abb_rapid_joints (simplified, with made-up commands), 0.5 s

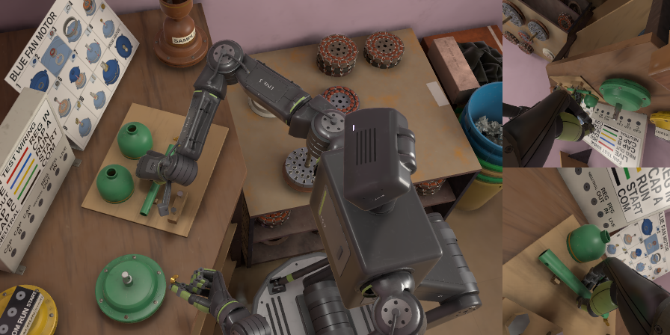R joints 93 59 -109 116 47 -94 86, 447 -355 34, -19 -30 -93, 85 -52 -1, 19, tips 15 28 125, 21 61 127, 4 62 125, -12 62 122, -28 65 109. L joints 69 50 -76 131 54 -35 -97, 450 5 170, 84 -54 -4, 43 62 65, 0, tips 15 -38 125, 16 -53 126, 7 -43 68, -10 -42 60, -22 -40 55. Torso joints 322. Base. Camera 431 459 1433, -15 -48 -86, -97 25 3
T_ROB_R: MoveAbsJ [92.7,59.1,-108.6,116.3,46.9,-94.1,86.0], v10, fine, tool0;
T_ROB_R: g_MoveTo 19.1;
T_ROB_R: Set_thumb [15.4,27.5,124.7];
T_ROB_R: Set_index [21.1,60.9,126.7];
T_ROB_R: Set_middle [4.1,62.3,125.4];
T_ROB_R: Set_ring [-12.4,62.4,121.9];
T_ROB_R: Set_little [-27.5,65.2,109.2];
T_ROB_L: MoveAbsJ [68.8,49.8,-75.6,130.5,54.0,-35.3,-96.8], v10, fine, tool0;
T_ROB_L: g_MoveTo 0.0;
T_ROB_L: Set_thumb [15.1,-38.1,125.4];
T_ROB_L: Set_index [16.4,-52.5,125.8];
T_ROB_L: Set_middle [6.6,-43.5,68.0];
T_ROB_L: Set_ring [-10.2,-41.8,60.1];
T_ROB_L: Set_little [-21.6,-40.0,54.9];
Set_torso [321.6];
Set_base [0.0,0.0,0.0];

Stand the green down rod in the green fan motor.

T_ROB_R: g_MoveTo 1.3;
T_ROB_R: Set_thumb [17.5,55.7,114.5];
T_ROB_R: Set_index [20.2,43.7,120.6];
T_ROB_R: Set_middle [4.0,55.6,122.5];
T_ROB_R: Set_ring [-12.4,53.6,121.9];
T_ROB_R: Set_little [-27.6,55.6,109.2];
T_ROB_L: Set_thumb [15.6,-46.1,123.2];
T_ROB_L: Set_index [16.5,-50.5,124.8];
T_ROB_L: Set_middle [6.6,-43.4,68.1];
T_ROB_L: Set_ring [-10.3,-41.9,60.0];
T_ROB_L: Set_little [-21.2,-40.0,55.1];
